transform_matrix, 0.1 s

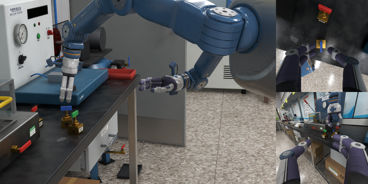R 622 76 120, 0 100 0, 100 0 0, 58, tips 0 -38 146, 12 37 147, -12 37 147. L 723 365 114, 12 15 -98, 88 -47 4, 30, tips 0 24 145, 12 -23 147, -12 -24 146. Camera -739 1009 561, 81 -53 -27, -55 -84 -2
right matrix: -0.003 1.000 -0.004 0.622 -0.001 0.004 1.000 0.076 1.000 0.003 0.001 0.120; gripper: 0.058; thumb: 0.000 -0.038 0.146; index: 0.012 0.037 0.147; middle: -0.012 0.037 0.147
left matrix: 0.453 0.883 0.123 0.723 0.870 -0.468 0.155 0.365 0.194 0.037 -0.980 0.114; gripper: 0.030; thumb: 0.000 0.024 0.145; index: 0.012 -0.023 0.147; middle: -0.012 -0.024 0.146

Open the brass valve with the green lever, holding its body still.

right matrix: -0.005 1.000 -0.004 0.622 -0.001 0.004 1.000 0.076 1.000 0.005 0.001 0.121; middle: -0.012 0.037 0.146
left matrix: 0.645 0.755 0.123 0.712 0.742 -0.656 0.135 0.365 0.183 0.004 -0.983 0.128; gripper: 0.031; thumb: 0.000 0.025 0.145; index: 0.012 -0.023 0.146; middle: -0.012 -0.023 0.146
